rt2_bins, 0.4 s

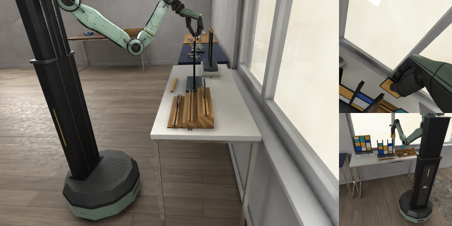R 698 318 1201, 14 6 -99, 98 12 15, 1, tips 20 45 149, 27 65 150, 5 65 150, -16 65 145. Base. Camera 876 -1089 1381, -23 86 -46, 97 23 -5

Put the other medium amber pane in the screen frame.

0 119 168 127 119 145 128 255 128 128 128 128 128 128 128 128 128 128 128 128 128 128 128
